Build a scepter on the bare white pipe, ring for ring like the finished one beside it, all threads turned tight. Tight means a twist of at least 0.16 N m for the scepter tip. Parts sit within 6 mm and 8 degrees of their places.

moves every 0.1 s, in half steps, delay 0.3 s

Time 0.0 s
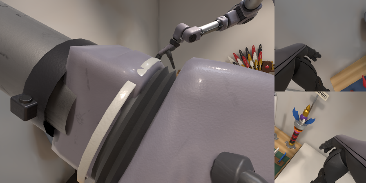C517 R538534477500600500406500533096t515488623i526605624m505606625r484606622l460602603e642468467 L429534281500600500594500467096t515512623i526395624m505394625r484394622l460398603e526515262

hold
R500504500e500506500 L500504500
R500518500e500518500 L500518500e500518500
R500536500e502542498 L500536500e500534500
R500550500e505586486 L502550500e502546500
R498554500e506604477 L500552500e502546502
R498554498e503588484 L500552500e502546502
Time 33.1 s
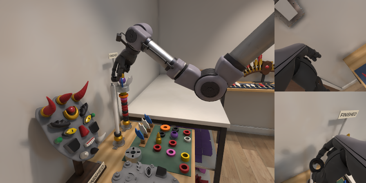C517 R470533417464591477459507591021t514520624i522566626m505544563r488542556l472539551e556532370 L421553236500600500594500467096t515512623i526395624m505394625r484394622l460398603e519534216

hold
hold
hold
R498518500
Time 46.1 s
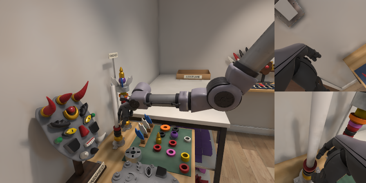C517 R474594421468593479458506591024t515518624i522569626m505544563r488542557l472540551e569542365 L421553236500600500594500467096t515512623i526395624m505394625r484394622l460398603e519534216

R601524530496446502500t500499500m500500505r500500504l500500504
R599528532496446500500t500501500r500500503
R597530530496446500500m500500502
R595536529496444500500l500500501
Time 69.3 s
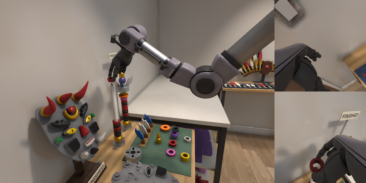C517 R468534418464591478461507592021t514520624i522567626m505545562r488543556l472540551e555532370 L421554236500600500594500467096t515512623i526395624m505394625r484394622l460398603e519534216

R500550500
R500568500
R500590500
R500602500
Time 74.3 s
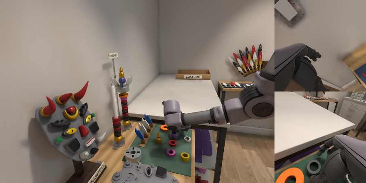C517 R550618437482591538595506530034t515513624i523579625m505543574r489540566l473538559e597550364 L421554236500600500594500467096t515512623i526395624m505394625r484394622l460398603e519534216

Rt500504500i500496500
Rt500504500i500496500
Rt500504500i500497500
Rt500504500i500496500
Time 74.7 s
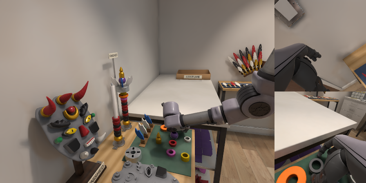C517 R550620437482591538595506530027t515516624i523574625m505543574r489540566l473538559e595550364 L421554236500600500594500467096t515512623i526395624m505394625r484394622l460398603e519534216

Rt500504500
Rt500501500i500499500
R500496500500498500500t501505499i500496499
R498476500500494500500t501512498i499489498m500500497r500500497l500500498
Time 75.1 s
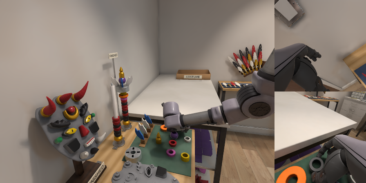C517 R550620437482591538595506530022t515520624i523570625m505543574r489540566l473538559e595550364 L421554236500600500594500467096t515512623i526395624m505394625r484394622l460398603e519534216

R494450500500490500500t502517496i499484495
R482424497500480500500i499485496m500500497r500500497l500500497
R465408493500470500500t502517496i499483495m500500497r500500497
R449406488500462500500m500500497l500500498
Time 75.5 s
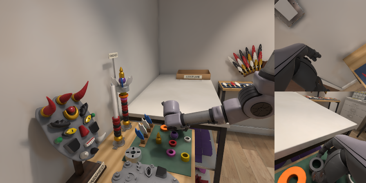C517 R550615437481591537594506534020t514522624i522569625m505544572r489540563l473538558e598550364 L421554236500600500594500467096t515512623i526395624m505394625r484394622l460398603e519534216

R437410487500458500500m500500497r500500497l500500498
R431414485500456500500m500500497r500501497l500500498
R429414486500456500500
R429416486500456500500t504517496m500500497r500501498l500501498
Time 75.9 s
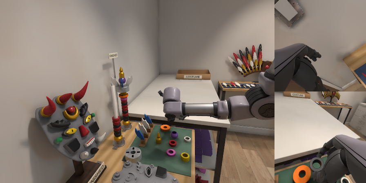C517 R540596435472591531583507556019t513522624i522569625m505544568r489540560l473538555e601551363 L421554236500600500594500467096t515512623i526395624m505394625r484394622l460398603e519534216

R429416486500456502500
R427414486500454502500m500501497r500501498l500501498
R427416488500454500500
R427414488500454500500
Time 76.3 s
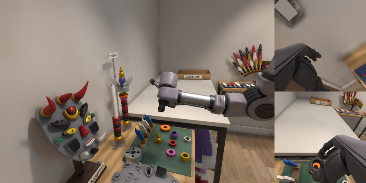C517 R525579431464591521561507579019t514522624i522569625m505544565r488541557l473538553e597551362 L421553236500600500594500467096t515512623i526395624m505394625r484394622l460398603e519534216

R429414486500456500500r500501499l500501499
R429414486500456502500
R427416486500456502500
R425414486500454500500
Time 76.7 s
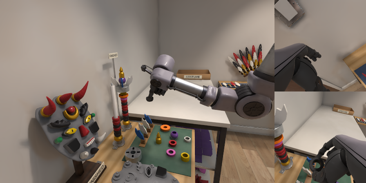C517 R512563428459591510537507593020t514522624i522569625m505545563r488542556l473539552e590549363 L421554236500600500594500467096t515512623i526395624m505394625r484394622l460398603e519534216

R425416486500454500500
R421420486500454500500
R417430485500454500500
R406452481500454502500
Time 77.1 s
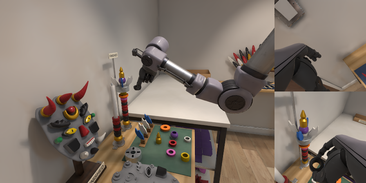C517 R497546425458591497506507600020t514522624i522569625m505545563r488543555l472540551e578545366 L421554236500600500594500467096t515512623i526395624m505394625r484394622l460398603e519534216

R404476479500458502500
R418496482500468500500
R439506487500478500500
R467508495
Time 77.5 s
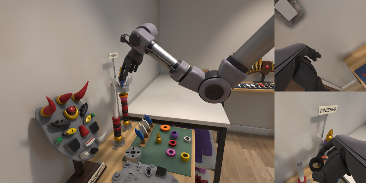C517 R476533420462591482471506595020t514522624i522569625m505545563r488543555l472540551e560535370 L421554236500600500594500467096t515512623i526395624m505394625r484394622l460398603e519534216

R490504499
R500502500
hold
hold
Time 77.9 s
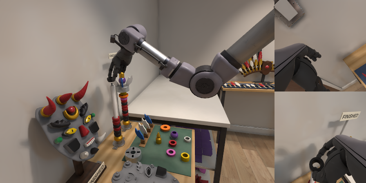C517 R468534419464591479462506592020t514522624i522569625m505545563r488543555l472540551e555532369 L421554236500600500594500467096t515512623i526395624m505394625r484394622l460398603e519534216

hold
R500516498
R500532496
R502538496
R502536498
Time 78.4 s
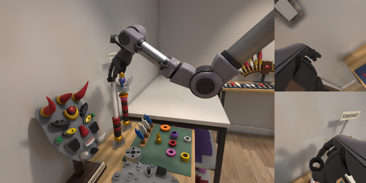C517 R468535418464591479462506592020t514522624i522569625m505545563r488543555l472540551e555532369 L421553236500600500594500467096t515512623i526395624m505394625r484394622l460398603e519534216

R500544500
R500558500
R500578500
R500596500t504517496l500501500
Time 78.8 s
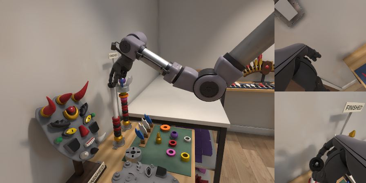C517 R468543418464591479462506592020t514522624i522569625m505545563r488543555l472540551e558535367 L421553236500600500594500467096t515512623i526395624m505394625r484394622l460398603e519534216

R500604500
R500604500
R500594500
R500584500
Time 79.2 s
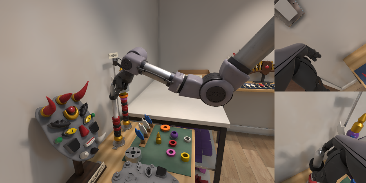C517 R468562418464591479462507592020t515522624i522569625m505545563r488543555l472540551e563539365 L421554236500600500594500467096t515512623i526395624m505394625r484394622l460398603e519534216

R500564500
R500542500
R500520500
hold
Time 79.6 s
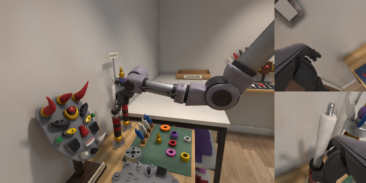C517 R468578418464591478462507592020t515522624i522569625m505545563r488543555l472541551e565540364 L421554236500600500594500467096t515512623i526395624m505394625r484394622l460398603e519534216

hold
R500502498502500498500t503513498i499487497
R498500498502500496500t501504499i500496499
R498500498504500494500t500499500i500501500
R502500500504500494500
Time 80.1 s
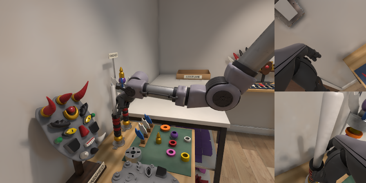C517 R468581418464591479462506592020t515522624i522569625m505545563r488543555l472541551e566541363 L421554236500600500594500467096t515512623i526395624m505394625r484394622l460398603e519534216

R520502504502502496500
R545504510500506500500t500499500i500501500
R575514510500516500500t500497500i500502500
R593520503500528500500t500493500i501507500m500499503r500499503l500499502
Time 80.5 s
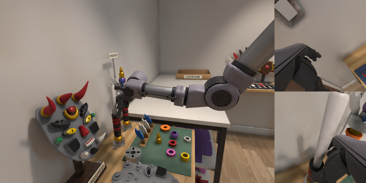C517 R469581418467593481462506592022t515520624i523571625m505545563r488543555l472541551e565541363 L421553236500600500594500467096t515512623i526395624m505394625r484394622l460398603e519534216

R599530488500540502500t500491500i501510500m500499507r500497506l501498505
R597536478500548502500i501509500m500499508r500498507l501497505
R596542470500552502500m500500506r500498506l500498505
R596542470500554502500t500498500m500500505r500500505l500499504
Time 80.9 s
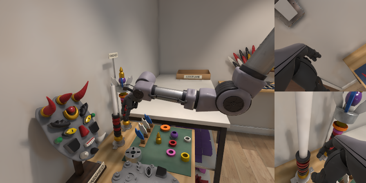C517 R482584420465593485473506596026t515518624i523573625m505544563r488543556l472540551e576546362 L421554236500600500594500467096t515512623i526395624m505394625r484394622l460398603e519534216

R594542471500554502500r500500503
R596542470500554502500r500500502
R592540471500552502500
R596542468500554502500
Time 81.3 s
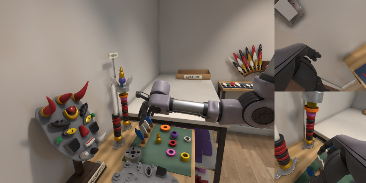C517 R504592415460592500512505599037t515511624i524582625m505543573r489540565l473537558e593552348 L421553236500600500594500467096t515512623i526395624m505394625r484394622l460398603e519534216

R594540471500552500500
R594542471500554500500
R584546475500550502500
R575552478500548502500
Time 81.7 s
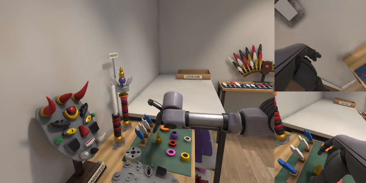C517 R523600409461591515548506588038t515510624i524582625m505543574r489540566l473537559e603553339 L421553236500600500594500467096t515512623i526395624m505394625r484394622l460398603e519534216

R545550488500536500500
R518544497500522500500
R500526502500510500500
R500512502
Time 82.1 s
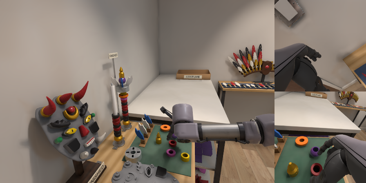C517 R541610405468591528575506566038t515510624i524582625m505543574r489540566l473537559e607553336 L422554236500600500594500467096t515512623i526395624m505394625r484394622l460398603e519534216

hold
hold
hold
hold
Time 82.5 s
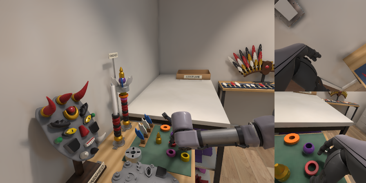C517 R541615405470591530579506561038t515510624i524582625m505543574r489540566l473537559e605553337 L421554236500600500594500467096t515512623i526395624m505394625r484394622l460398603e519534216

R494510504t500503500i500496500
R489522509t500505500i499495500
R489526509i499495500
R494520506t500504500i499495500
R498512502t500503500i499495500
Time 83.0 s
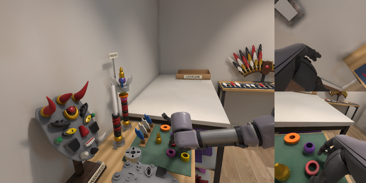C517 R540617406470591530579506561034t515512624i523579625m505543574r489540566l473537559e603553338 L421554236500600500594500467096t515512623i526395624m505394625r484394622l460398603e519534216

Rt500503500i500496500
R500500500t500503500i500496500
Rt500504500i500496500
Rt500504500i500496500
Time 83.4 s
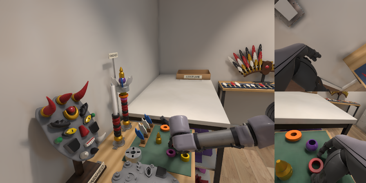C517 R539620407470591530579506561027t515517624i523573625m505543574r489540566l473537559e602553339 L421554236500600500594500467096t515512623i526395624m505394625r484394622l460398603e519534216

Rt500504500i500496500
Rt500502500i500498500
Rt501508499i500492498m500500498r500500498l500500499
R500496500t501515497i499486496m500500497r500500497l500500497
R498474500500496500500t502517496i499484495m500500497
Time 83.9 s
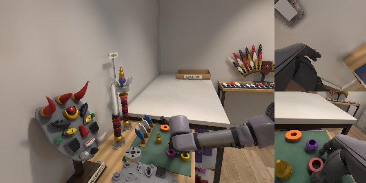C517 R539620407470591530579506561022t515520624i523570626m505543574r489540566l473537559e602553339 L421554236500600500594500467096t515512623i526395624m505394625r484394622l460398603e519534216

R494448500500490500500t502518496i499483495m500500497r500500497
R480420504500482500500m500500497r500500497l500500498
R467404509500474500500m500500497l500500498
R451398512500468500500m500500497r500500497l500500498
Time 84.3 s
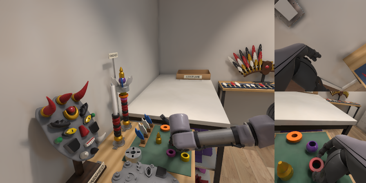C517 R539614407469591529577506564020t514522624i522569625m505543570r489540563l473537556e604553338 L421554236500600500594500467096t515512623i526395624m505394625r484394622l460398603e519534216

R441404513500464500500m500500497l500501498
R433404513500462500500
R431404513500460500500m500500497r500501498l500501498
R433404515500460500500
